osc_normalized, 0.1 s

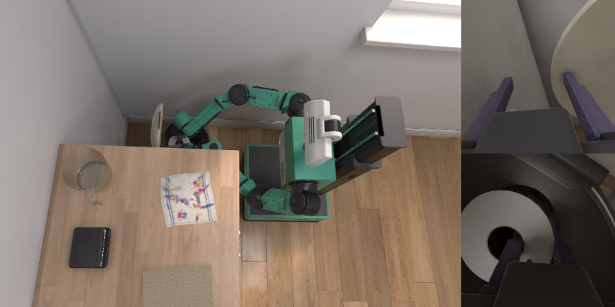R 589 -193 279, 16 6 -98, 39 -92 1, 34. L 630 -25 504, 98 16 -14, 13 -98 -17, 67. Camera 479 402 1933, -10 -30 -95, -99 -1 10

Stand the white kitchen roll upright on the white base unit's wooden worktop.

[0.006, 0.003, 0.145, 0.001, 0.005, 0.045, 0.21, 0.000, 0.002, 0.000, -0.009, 0.003, -0.007, -0.68]
